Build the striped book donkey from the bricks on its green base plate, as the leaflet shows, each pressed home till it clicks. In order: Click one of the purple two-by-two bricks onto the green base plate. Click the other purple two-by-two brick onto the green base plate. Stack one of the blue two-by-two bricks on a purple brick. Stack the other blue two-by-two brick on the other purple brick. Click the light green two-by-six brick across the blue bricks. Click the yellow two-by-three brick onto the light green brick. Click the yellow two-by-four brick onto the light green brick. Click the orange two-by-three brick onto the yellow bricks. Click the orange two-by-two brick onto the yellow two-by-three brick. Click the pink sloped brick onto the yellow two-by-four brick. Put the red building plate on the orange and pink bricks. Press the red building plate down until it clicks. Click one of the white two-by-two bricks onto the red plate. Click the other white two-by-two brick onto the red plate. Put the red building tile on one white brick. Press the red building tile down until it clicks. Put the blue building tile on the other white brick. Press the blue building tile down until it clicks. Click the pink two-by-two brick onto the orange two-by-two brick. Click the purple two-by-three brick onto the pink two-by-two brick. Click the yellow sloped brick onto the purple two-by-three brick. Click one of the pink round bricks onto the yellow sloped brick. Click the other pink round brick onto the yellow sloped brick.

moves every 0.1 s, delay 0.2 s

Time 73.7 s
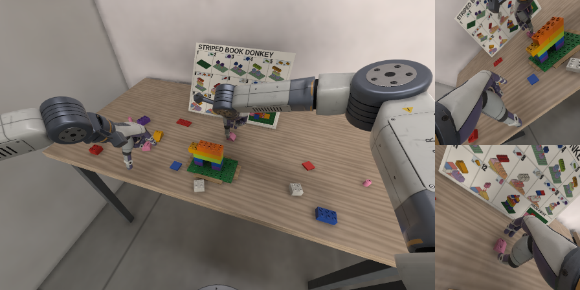C545 R511611382500600500542500591048t514515624i523578625m506578625r490540566l479539560e570538320 L438599341500600500457500410070t515511623i516397625m506456577r490460566l478461559e362545268 E498546

Lm500500498
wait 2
R501506499t501505500i500495500m500495500
R501513499
R501517499t500505500i500495500m500495500
R500517500t500504500i500496500m500495500
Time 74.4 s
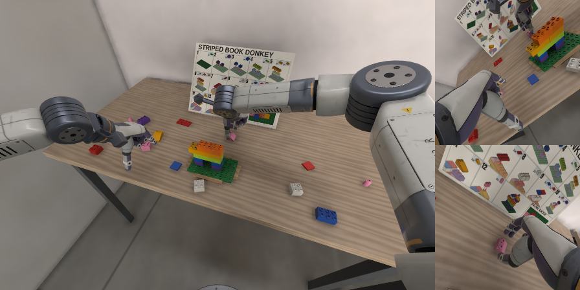C545 R511613382500600500542500591041t515518624i523574625m506574625r490540566l479539560e570540320 L438599341500600500457500410071t515512623i515396624m506456574r490460566l478461559e362545268 E498546

R500511500t500504500i500496500m500495500
R500504500t500504500i500496500m500495500
Rt500504500i500496500m500495500
Rt500504500i500496500m500495500
Rt500499500i500495500m500501500
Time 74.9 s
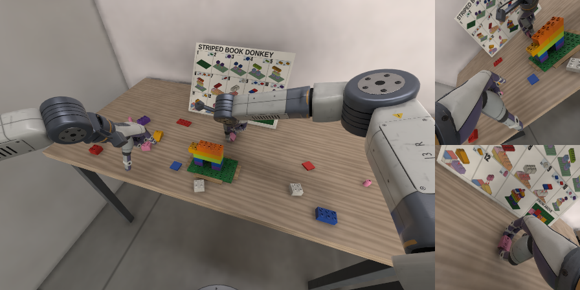C545 R511618382500600500542500591030t515523624i523568625m506568625r490540566l479539560e570542320 L438599341500600500457500410071t515512623i515396624m506456574r490460566l478461559e362545268 E498546

R500498500t500507499i500498500m500497499
R499485499500498500500t501519495i499493498m500492497r500500498l500500498
R497470498500493500500t503531490i498488496m500486495r500500497
R495465495500482500500t503531489i498486495m499485494l501500497e516478493
R493469492500472500500t503531489i498484495m499483493r500500497e522480491
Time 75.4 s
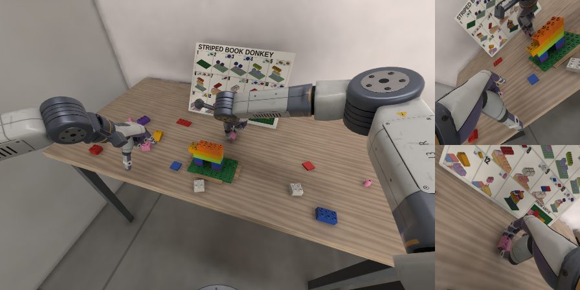C545 R511612381500600500538500593026t515525624i523567625m507567625r490540564l479539558e572539319 L438599341500600500457500410071t515512623i515396624m506456574r490460566l478461559e362545268 E498546

R490473491500465500500r500500497l501501497e525485490
R488477490500463500500e524491490
R487480489499463500500r499500497l500500498e522495491
R487482487499464500500l500500498e519498492
R487483487500463501500r500501497l500500498e515500494
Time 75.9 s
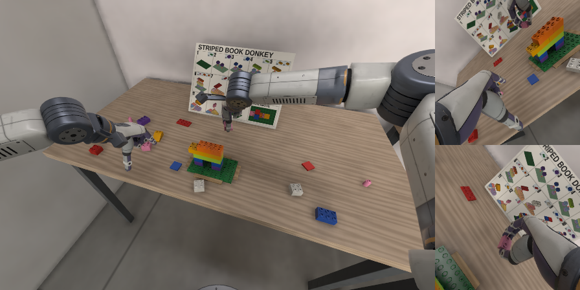C545 R505598376501600500474500597026t515525624i523566625m506566625r490540559l479540554e583533315 L438599341500600500457500410071t515512623i515396624m506456574r490460566l478461559e362545268 E498546

R486485487500463501500
R486487488500463501500l500501498
R485489487500463500500
R485490487500463500500r499501499
R485490486499463500500
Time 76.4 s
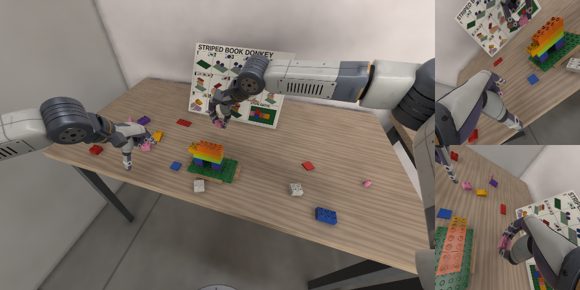C545 R498591370500600500424500565026t515525624i523566625m506566625r491541557l478541551e588535313 L438599341500600500457500410071t515512623i515396624m506456574r490460566l478461559e362545268 E498546

R485491486499463500500
R485492486500463500500e482515509
R485493487500462501500e478512509
R486494487500463500500e474510509
R486496487500463500500e468508510
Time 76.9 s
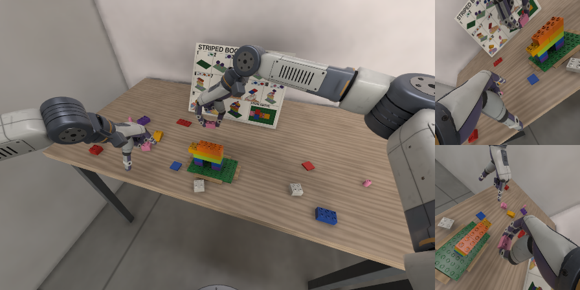C545 R490586363500600500400500505026t515525624i523566625m506566625r490542556l478541551e581543317 L438599341500600500457500410071t515512623i515396624m506456574r490460566l478461559e362545268 E498546

R486497487500463500500e466506508
R486498487500463500500e461504508
R486499487500464500500e458502507
R487500488500464500500
R487501489500463500500
